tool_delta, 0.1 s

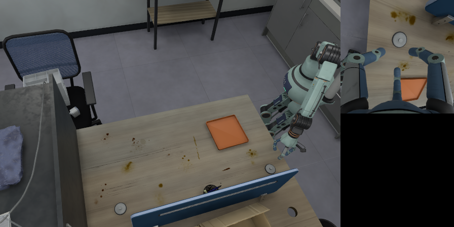R 724 1384 703, -14 95 -27, -99 -15 -2, 59, tips 0 -38 146, 32 19 146, -32 19 147. Base. Camera 2262, 5 82 57, 100 -6 0

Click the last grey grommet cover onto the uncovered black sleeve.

R496498490498504500499t500500500i500500500m500500500
